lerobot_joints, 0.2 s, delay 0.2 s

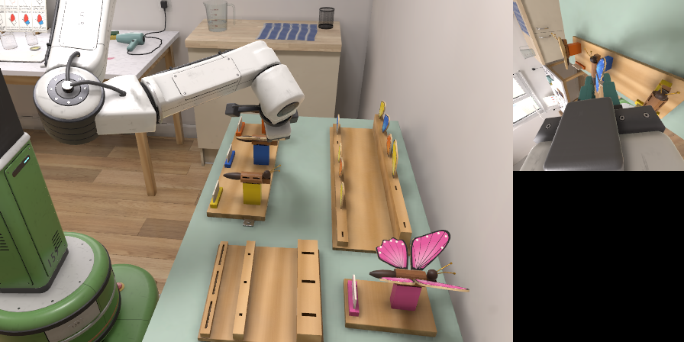R joints 96 60 -109 127 93 -72 19, 645 -38 162, -3 70 -72, 17 -70 -69, 20. Torso joints 605. Base. Camera 630 -910 638, -2 83 -56, 100 2 -2
{"j1.pos": 96.2, "j2.pos": 59.7, "j3.pos": -109.0, "j4.pos": 127.1, "j5.pos": 93.5, "j6.pos": -71.8, "j7.pos": 19.2, "grip.pos": 21, "t1.pos": 604.7, "forward.pos": 0.0, "left.pos": 0.0, "turn_left.pos": 0.0}

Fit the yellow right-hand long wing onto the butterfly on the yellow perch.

{"j1.pos": 80.9, "j2.pos": 63.5, "j3.pos": -101.3, "j4.pos": 119.9, "j5.pos": 92.8, "j6.pos": -77.0, "j7.pos": 11.7, "grip.pos": 21, "t1.pos": 604.7, "forward.pos": 0.0, "left.pos": 0.0, "turn_left.pos": 0.0}
